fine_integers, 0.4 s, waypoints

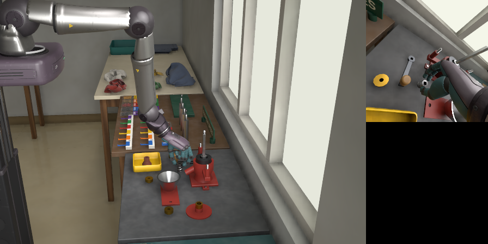R 548 97 41, 0 0 -100, 98 -21 0, 24, tips 15 28 125, 24 67 126, 6 66 125, -10 40 67, -22 39 59. Base. Camera 423 -1215 751, 10 92 -38, 99 -10 0
54764,9727,4052,-24386,-19796,-46,2394,1513,2788,12459,2358,6735,12586,622,6629,12549,-992,4015,6654,-2159,3938,5926,0,0,0

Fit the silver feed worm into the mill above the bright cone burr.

54746,9712,3574,-24391,-19797,-64,850,1517,3544,12467,2367,5595,12593,622,5722,12558,-994,4029,6659,-2130,3934,5857,-12,6,-2
